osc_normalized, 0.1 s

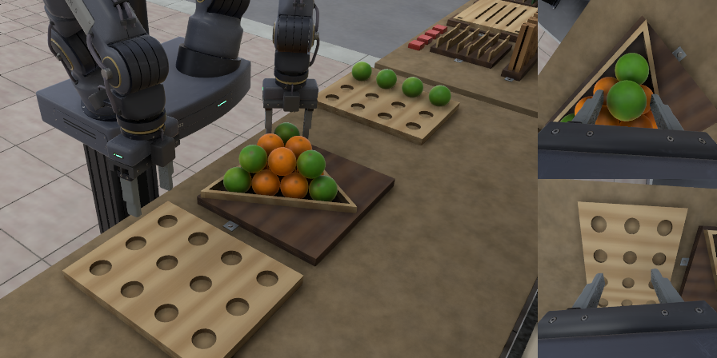R 400 -362 168, 0 0 -100, -15 99 0, 70. L 386 38 95, 0 0 -100, 76 65 0, 70. Base. Camera 952 -806 701, -48 66 -58, 79 61 3

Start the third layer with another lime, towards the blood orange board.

[0.000, 0.000, 0.000, 0.000, 0.000, 0.000, -0.26, -0.001, 0.026, 0.095, 0.000, 0.000, 0.000, -0.26, 0.000, 0.000, 0.000]
